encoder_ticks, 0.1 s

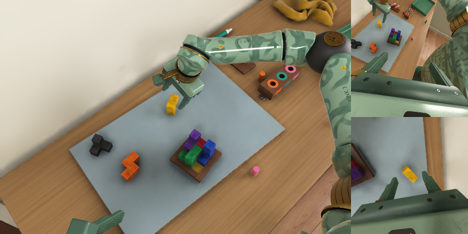R joints 105 62 -104 93 -113 76 -66, 570 -372 99, 27 8 -96, 94 -26 24, 65. L joints 84 29 -39 122 -105 104 -30, 357 20 347, -12 -73 -67, -99 7 11, 110. Torso joints 278. Base. Camera 266 57 848, 30 -42 -86, -83 -55 -2
3248,2756,862,3100,758,2918,1296,65,3008,2377,1607,3437,858,3233,1707,110,278,0,0,2048

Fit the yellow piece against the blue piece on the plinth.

3259,2714,843,3048,780,2965,1165,65,3008,2377,1607,3437,858,3233,1707,110,278,0,0,2048
